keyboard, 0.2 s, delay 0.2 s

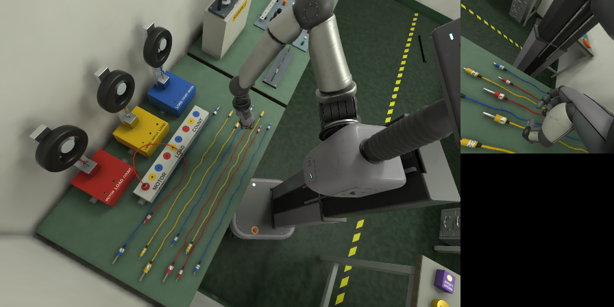R 185 783 451, -11 96 24, 65 25 -72, 11, tips 14 23 91, 14 56 92, 5 37 62, -8 34 55. Base. Camera 891, 16 92 36, 99 -17 0

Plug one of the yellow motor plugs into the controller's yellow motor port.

> d30 f15 w21 i2 q3 l7
